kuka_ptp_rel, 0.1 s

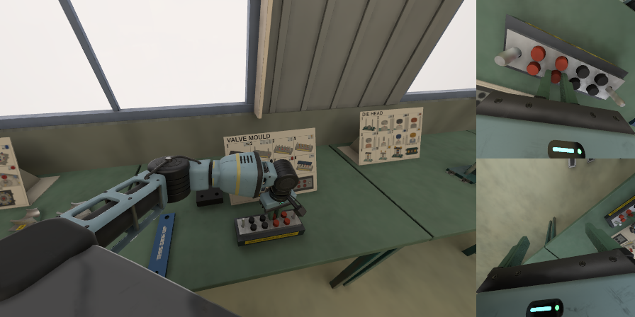R joints 140 75 -91 114 -67 115 -135, 344 -392 402, 0 0 -100, 0 100 0, 110. L joints 89 12 -88 78 74 -85 106, 499 21 68, 1 0 -100, -64 77 0, 18. Torso joints 483. Base. Head 20 38. Camera 138 30 599, 74 27 -61, 34 -94 0

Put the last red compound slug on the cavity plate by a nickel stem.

L: PTP_REL {A1 0.00, A2 0.02, A3 -0.01, A4 0.05, A5 0.00, A6 0.00, A7 0.03}
L: GRIP(30.6)
